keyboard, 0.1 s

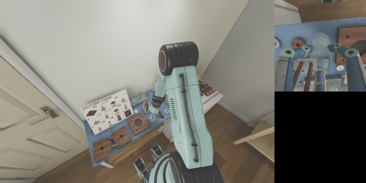R 144 732 404, -1 100 0, -100 -1 6, 37, tips 0 -26 145, 24 14 146, -23 13 145. Base. Camera 811, 0 73 69, 100 0 0

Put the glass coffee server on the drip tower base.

> x15
